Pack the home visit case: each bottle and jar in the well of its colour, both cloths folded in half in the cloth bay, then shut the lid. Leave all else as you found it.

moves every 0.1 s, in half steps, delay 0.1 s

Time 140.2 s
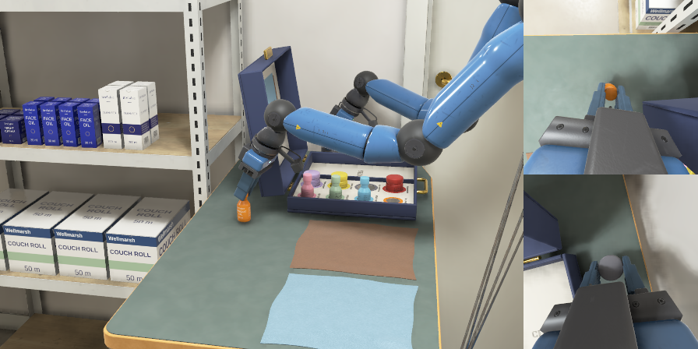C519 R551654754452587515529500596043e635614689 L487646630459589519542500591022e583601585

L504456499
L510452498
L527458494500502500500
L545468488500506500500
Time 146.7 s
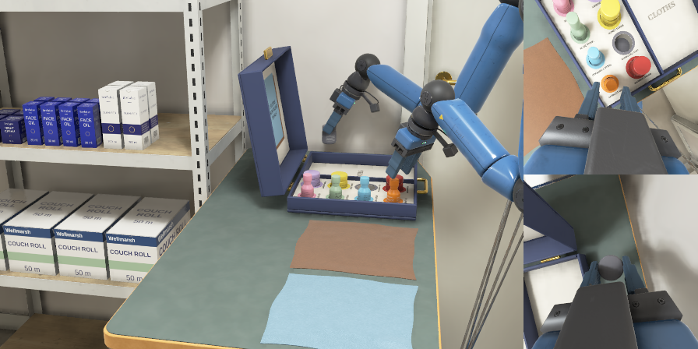C519 R551641753452587515529500596043e633613690 L583637638472589536580500560040e636620556

R522478450500490500500 L474488467500488498500
R527490437500488500500 L465498462500486498500
R532496430500486500500 L461502459498486498500
R533500427500486500500 L458504458498486498500
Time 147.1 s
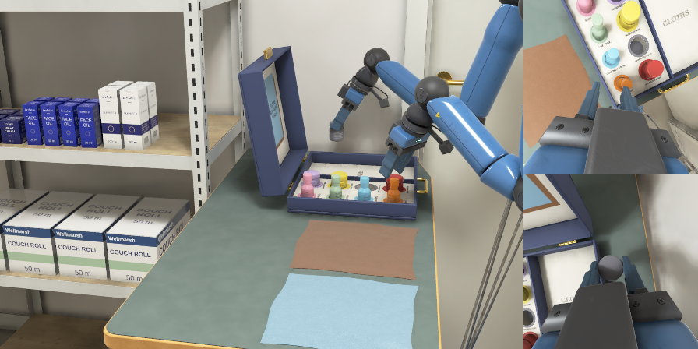C519 R557635740451587511522500598043e638616685 L576634630471590533574500567040e637620556

R533502427500486500500 L459504460498486498500
R533502427500486500500 L459506460498486500500
R532500428500488500500 L459506460498486500500
R532500428500488500500 L459508462498486498500
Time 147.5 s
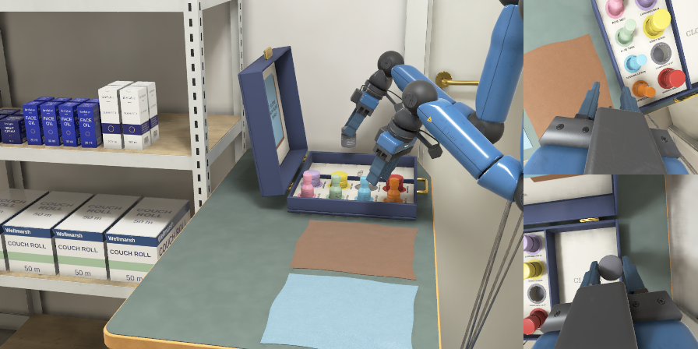C519 R564635724450587507511499599043e647619675 L567635621468591528566500575040e637620557

R532500428498486500500 L458508464498486498500
R529502426498486500500 L458510466497484497500
R523502426500488500500 L458512466497484495500
R517502425500490500500 L458512468496484493500
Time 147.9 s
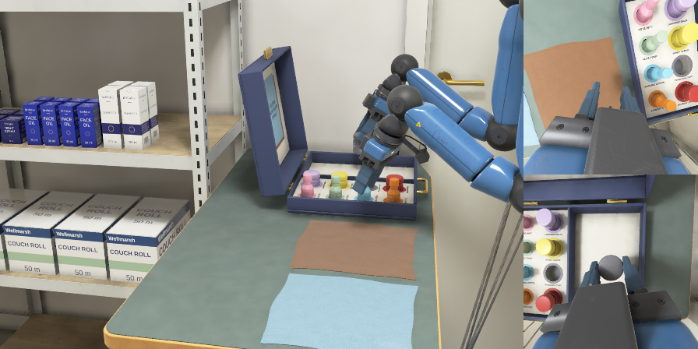C519 R570636707450586501502499600043e657620666 L557637613468592523557500582040e635620559

R513502426500492500500 L461514470494482489500
R506502425 L461516470494482489500
R500504424498498500500 L459516472494482489500
R494504426 L460518474494482489500
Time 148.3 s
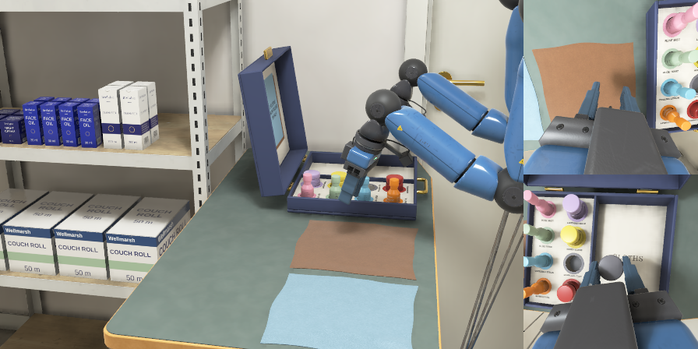C519 R572636690450587500497499600043e667620661 L548641606473595515546499589040e629620563

R490504426 L460518476496482489500
R489504429 L462518477496484489500
R488506433 L465518479496484491500
R489506441 L467516480496486491500
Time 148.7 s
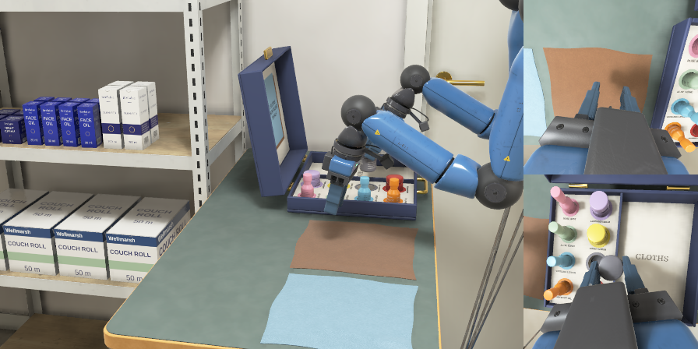C519 R570637674450586499497499600043e671619663 L539645601480598508533499594040e620619567

R492508453 L471512482496488493500
R496516470 L476510485497490495500
R499524486 L481508490497492495500
R501520496 L488506492497494497500
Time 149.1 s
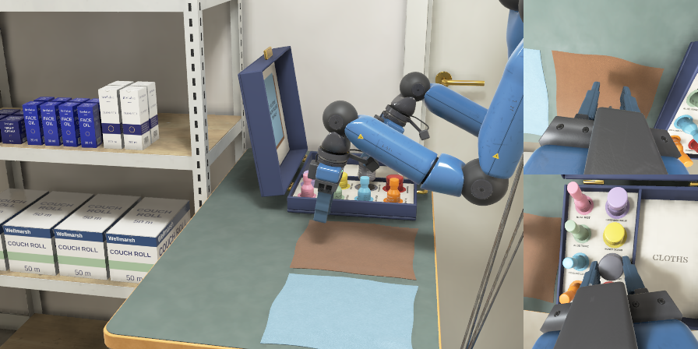C519 R568641665450587499497499600043e672619665 L533648597485599504525500597040e613617568

R500512500 L493504495498496498500
R500504500
hold
hold
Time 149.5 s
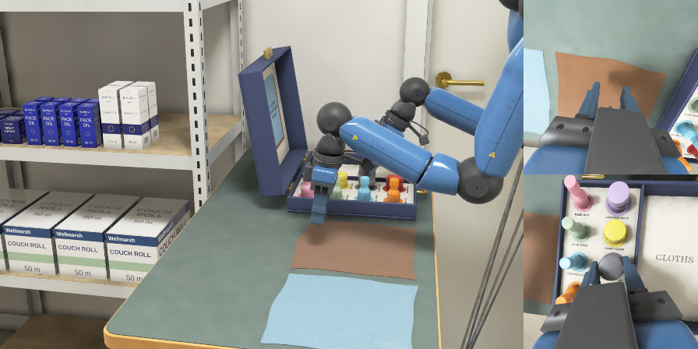C519 R568643665450586499497500600043e673619666 L531649597486599502522501597040e610617569

hold
R500502502
R500506502
R500510500
R500512498
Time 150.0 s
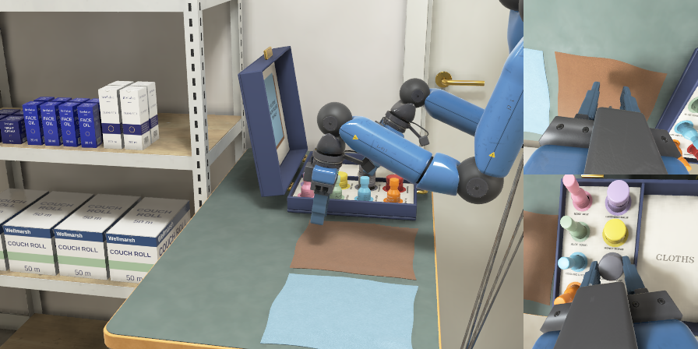C519 R568644665450586499497500600043e673619665 L531649597486599502523501597040e610617569

R500512500
R500512500
R500514500
R502514500
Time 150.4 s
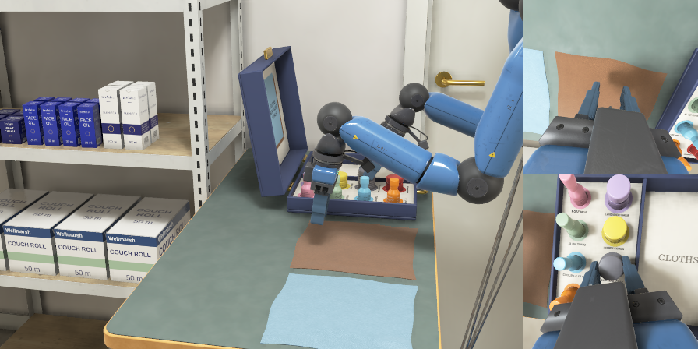C519 R568647665450586499497500600043e674619665 L531649597486599502523501597040e610617569

R502514500
R500512500
R500508500
R500506500
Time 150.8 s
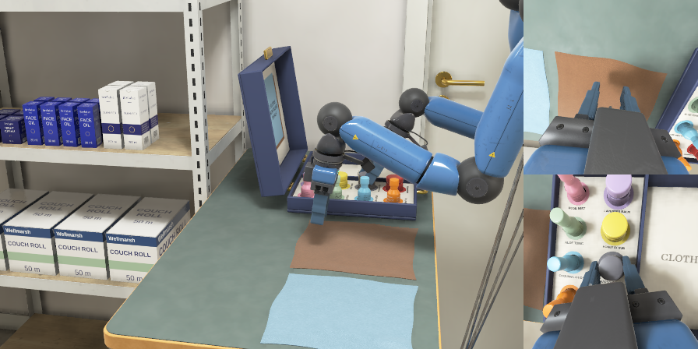C519 R568650665450586499497500600043e675619665 L531649597486599502523501597040e610617569

hold
hold
hold
R500500500500500500511
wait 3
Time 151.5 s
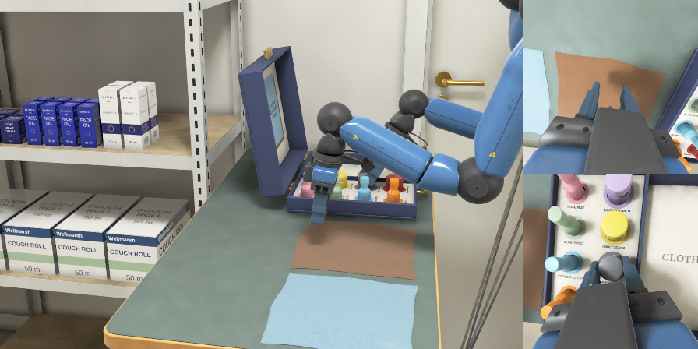C519 R568651665450586499497500600043e675619665 L531649597486599502523501597040e610617569

hold
hold
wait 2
R502490500
R506482501
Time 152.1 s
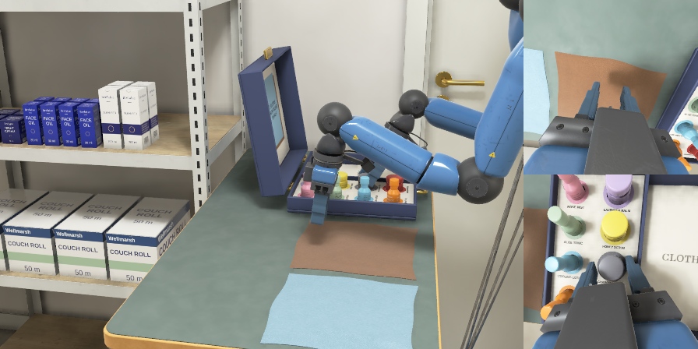C519 R568651665450586499497500600054e675619665 L531649597486599502523501597040e610617569

R508470500
R510460500
R512458497500502500500
R513464495500504498500
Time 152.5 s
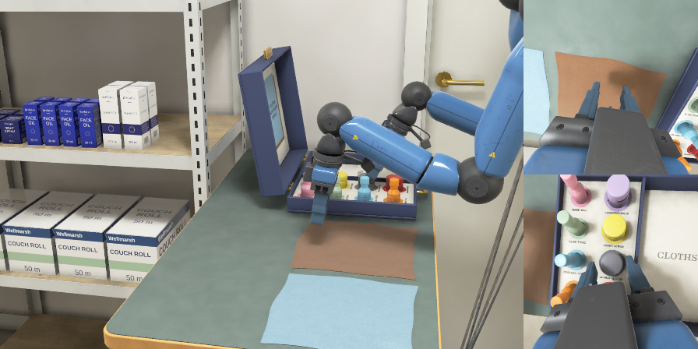C519 R569645665450586499497500600054e675619665 L531649597486599502523501597040e610617569

R512474491499510496500
R510482488501516496500
R510486488501520494500
R509488486499520494500
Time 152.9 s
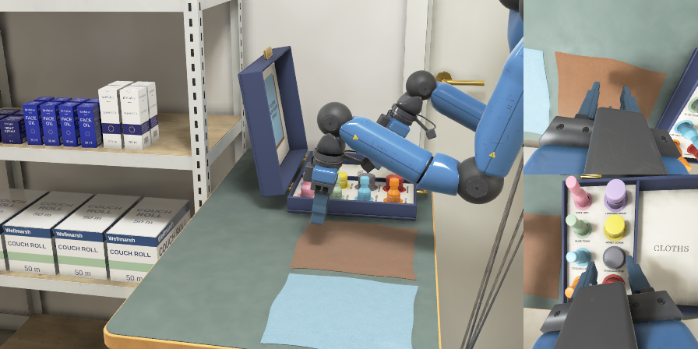C519 R572638663451587502504500600054e674619667 L531649597486599502523501597040e610617569

R509488486499518494500
R510490488499516496500
R506492490499512496500
R503494493500508498500
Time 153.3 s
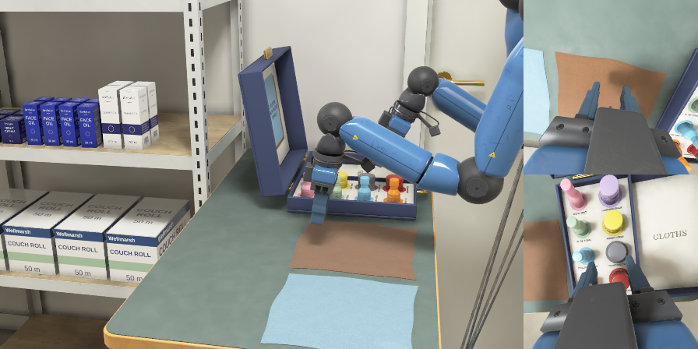C519 R574636660456589509519500598054e670619668 L531649597486599502523501597040e610617569

R502498498
hold
hold
hold
R500494500 L500494500
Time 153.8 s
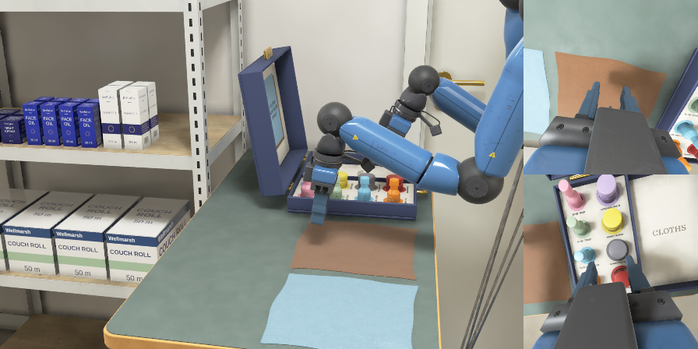C519 R575635659457590510522500598054e669619668 L531649597486599502523501597040e610617569

R500482500e498482498 L500482500e500482500
R500468500e500466500 L500468500e502466500
R502466500e500460500 L500464500e502462500
R502474500e500470500 L502474500e502472500
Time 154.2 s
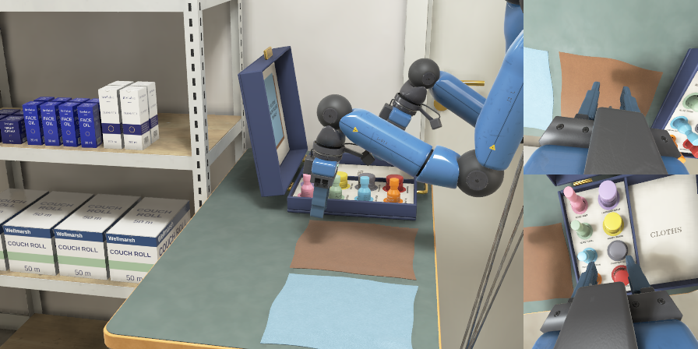C519 R574630659457590510522500598054e669616668 L531644597486599502523501597040e610613569

Re498486500 L502488500e500486500
hold
hold
hold
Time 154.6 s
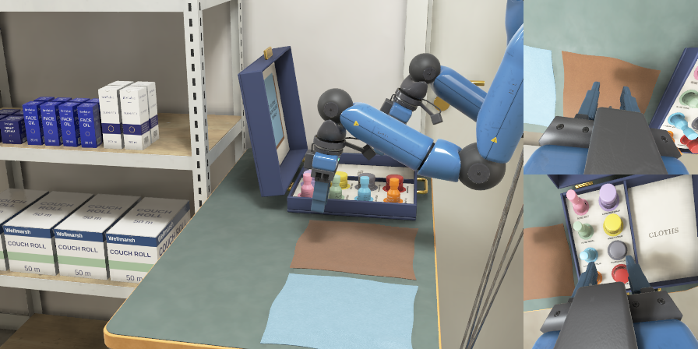C519 R575628659457590510522500598054e669612668 L532642597486599502523501597040e611609569

hold
L500498500
hold
L500500502 B500501500
L499500506 B499503500
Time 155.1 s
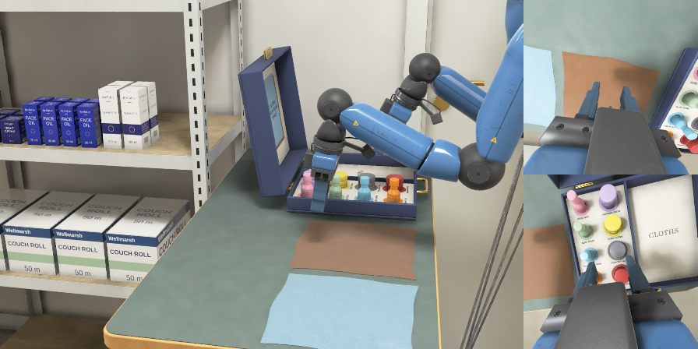C519 R575628659457590510522500598054e669612668 L531641597486599502523501597040e610609569

L500500508 B499504500
L501498506 B499504500
L502498508 B499505500
L501500514 B499506500
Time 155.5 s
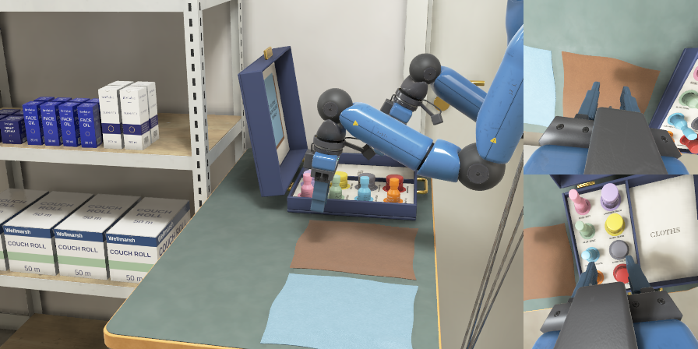C519 R574628658457590510522500598054e669612667 L532641597486599502522501597040e610609568

L499500516 B499507500
L499498516 B499508500
L501500516 B498509500
L502500518 B498510500
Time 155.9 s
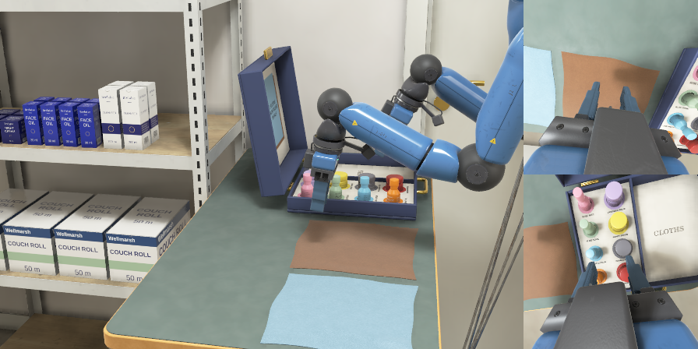C519 R574628655457590510522500598054e669612663 L531641597486599502523501597040e609609566

L502498520 B498511500
L501498522 B498511500
L501500522 B498511500
L501500524 B498512500
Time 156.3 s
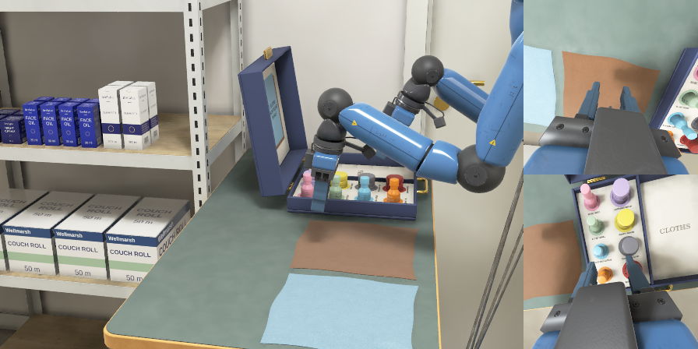C519 R574628650457590510522500598054e669612659 L532641597486599502522501597040e608609563

L500500527 B498513500
L500500529 B498514500
L502500528 B497515500
L502498528 B497515500
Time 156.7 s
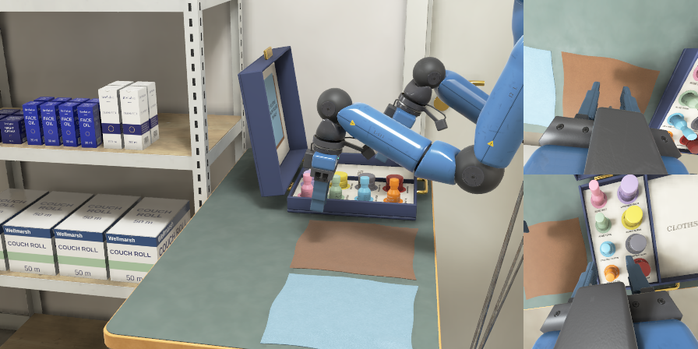C519 R574628644457590510522500598054e669612653 L531641597486599502523501597040e606608559

L502498530 B497515500
L501500533 B497515500
L501500533 B497516500
L501498533 B497516500
